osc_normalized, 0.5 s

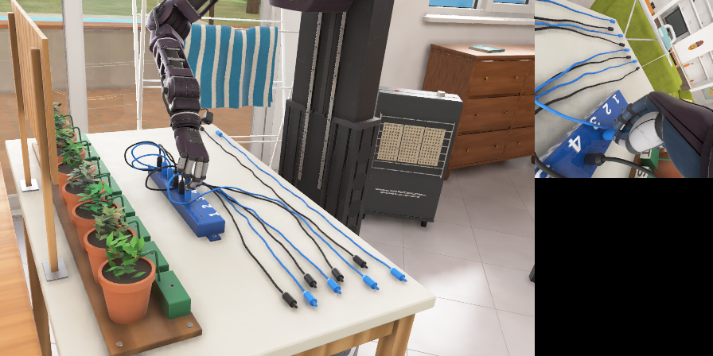R 419 52 69, 25 -3 -97, 14 99 0, 1, tips 13 35 103, 20 47 104, 4 49 105, -8 34 53, -18 33 48. Base. Camera 1025 857 536, -66 -63 -40, -72 69 9

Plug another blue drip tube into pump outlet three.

[-0.011, -0.005, -0.043, 0.000, 0.000, 0.000, 1.00, -0.003, -0.014, 0.011, 0.000, 0.010, 0.006, 0.004, 0.006, 0.003, 0.000, 0.000, -0.016, 0.000, 0.000, -0.009, 0.000, 0.000, 0.000]
